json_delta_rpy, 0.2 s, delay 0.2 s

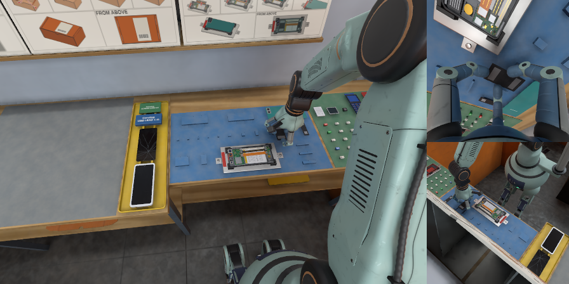R 438 -97 854, 0 0 -100, 100 0 0, 35, tips 0 -25 133, 23 13 132, -22 12 132. Base. Camera 42 203 1488, 53 -6 -85, -10 -99 0

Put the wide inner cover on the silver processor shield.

{"arm": {"position": {"x": -20.5, "y": 43.8, "z": 0.0}, "grip": 0.14}}
